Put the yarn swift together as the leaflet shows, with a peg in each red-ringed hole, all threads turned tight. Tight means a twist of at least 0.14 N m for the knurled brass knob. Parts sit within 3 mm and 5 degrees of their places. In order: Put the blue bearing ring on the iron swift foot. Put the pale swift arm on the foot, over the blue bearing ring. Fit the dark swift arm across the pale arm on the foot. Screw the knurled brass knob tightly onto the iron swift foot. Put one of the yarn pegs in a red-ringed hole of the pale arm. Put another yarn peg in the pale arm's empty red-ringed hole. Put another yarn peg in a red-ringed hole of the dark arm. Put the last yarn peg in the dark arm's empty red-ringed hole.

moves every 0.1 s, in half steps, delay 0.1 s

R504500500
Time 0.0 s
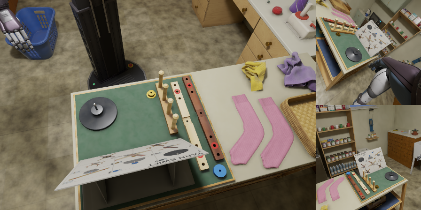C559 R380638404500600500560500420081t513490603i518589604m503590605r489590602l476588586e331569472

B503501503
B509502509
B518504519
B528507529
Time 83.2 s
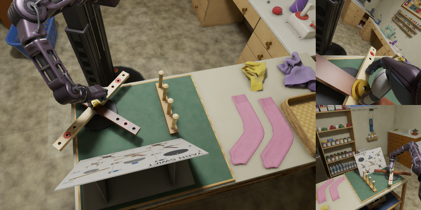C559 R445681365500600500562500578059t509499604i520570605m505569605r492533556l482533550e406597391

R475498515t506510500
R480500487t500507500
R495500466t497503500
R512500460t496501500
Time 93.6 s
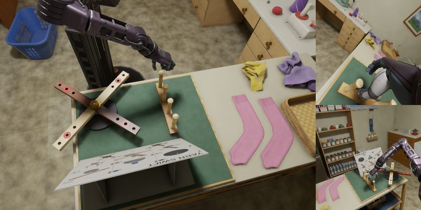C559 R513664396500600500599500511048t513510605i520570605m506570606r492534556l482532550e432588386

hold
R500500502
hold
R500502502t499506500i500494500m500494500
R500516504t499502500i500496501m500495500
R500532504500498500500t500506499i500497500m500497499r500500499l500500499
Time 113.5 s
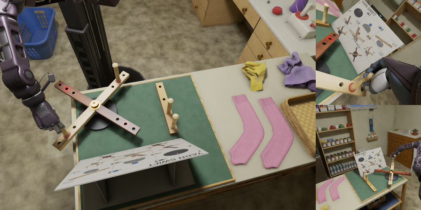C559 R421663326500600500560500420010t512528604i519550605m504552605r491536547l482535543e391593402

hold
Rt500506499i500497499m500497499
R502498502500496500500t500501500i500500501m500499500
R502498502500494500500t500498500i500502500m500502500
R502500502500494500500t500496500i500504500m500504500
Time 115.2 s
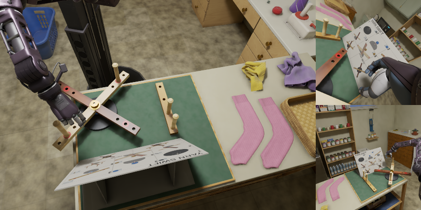C559 R446654329500600500578501438036t512515604i520564605m505564605r491534555l482533550e399589397

R637514521500458498500e558538452
R637516521500458500500e566544453
R637516521500458500500
R637518521500458500500
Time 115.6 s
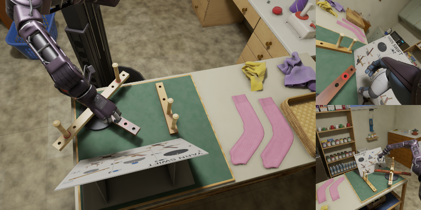C559 R473657333500600501593500462036t512515604i520564605m505564605r491534555l482533550e412597388

R637518521500458498500
R635518521500460498500
R635516521498462498500
R629516521498466500500
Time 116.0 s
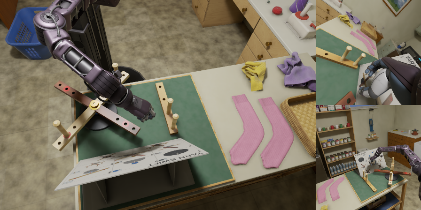C559 R500661337500600501600500490036t512515604i520564605m505564605r491534555l482533550e431615381

R615516519500472500500
R597514518500478500500
R571508517498486500500
R548504512498492500500
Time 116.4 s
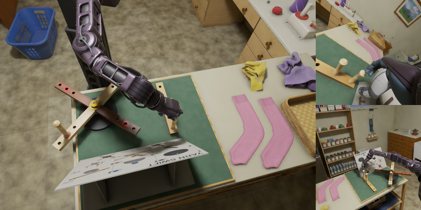C559 R522664340500600501600500509036t512515604i520564605m505564605r491534555l482533550e454625383

R524500507
hold
hold
hold
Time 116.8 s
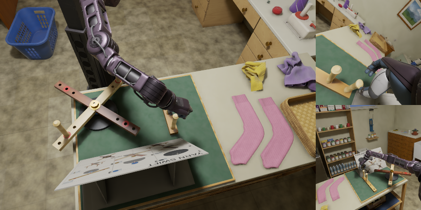C559 R527664341500600501599500511036t512515604i520564605m505564605r491534555l482533550e459626384

hold
hold
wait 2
R496498502
R494498502
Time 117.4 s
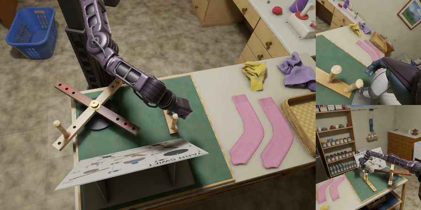C559 R527664341500600501599500511036t512515604i520564605m505564605r491534555l482533550e459626384

hold
hold
hold
R500514504500498498500t500505500i500495500m500495500
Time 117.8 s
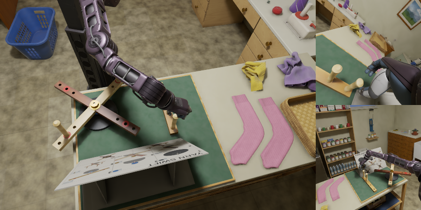C559 R526664341500600501599500511036t512515604i520564605m505564605r491534555l482533550e458626384

R500532504
R500546504498498500500t500505500i500495500m500495500
R498548504t500502500i500499500m500499500
R498542504t501507499i500496499m500497499r500500499l500500499
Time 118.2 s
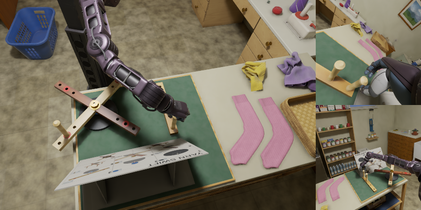C559 R526672341500600500599500512026t513520604i520558605m505558605r491534555l482533550e458629384

R498532504t500501500i500498500m500499500r500499500l501500500
R500518504t500505499i500496499m500497499r500500499l500500499
Rt499498501i500501501m500501501r500500501l500500501
Ri500502500
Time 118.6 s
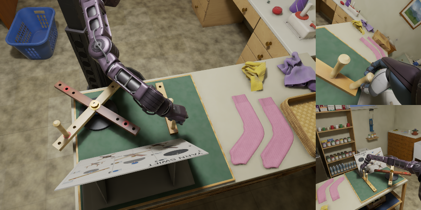C559 R526677341500600500599500512020t513523604i520555605m505556604r491534555l482533550e459631385

hold
Rt500499500i500501500
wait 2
R500496504
hold
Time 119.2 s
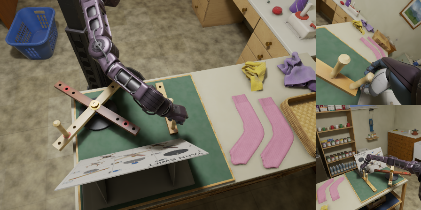C559 R526677341500600500599500512024t512521605i520558605m505558605r491534556l482533551e459631385

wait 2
Rt500506500i500495500m500495500
hold
Rt500506500i500495500m500494500
Rt500505500i500494500m500494500
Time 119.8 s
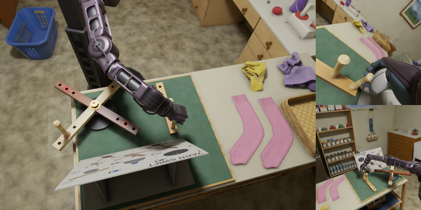C559 R526677341500600500599500512016t512526605i520554605m505554606r491534556l482533551e459631385

Rt500501500i500494500m500494500
Rt500503499i500499499m500498499
Rt501509497i499498499m500498498r500500499l501500499
Rt502515495i499497498m500497497r500500497l501500498
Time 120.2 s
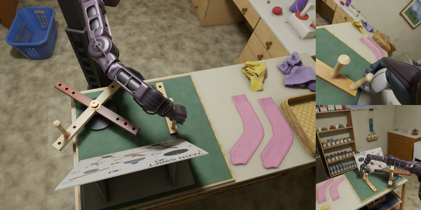C559 R526677341500600500599500512013t512525605i520551605m506551606r491534556l482533551e459631385

R500488502i499495498m499495497
R498468502i499494498m499494497l501500498
R488452502500504500500i499493498r500500498l501500498
R468446501500510500500m500494498r500500498e449472484
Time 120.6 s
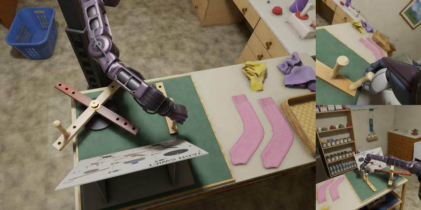C559 R526673341500600500599500512011t513528604i520552605m505551605r491534553l483533548e457629384

R440450500500518500500r500500498l500500498
R412454497500526498500
R392456496500532498500r500500498l500500498
R384458497500536500500
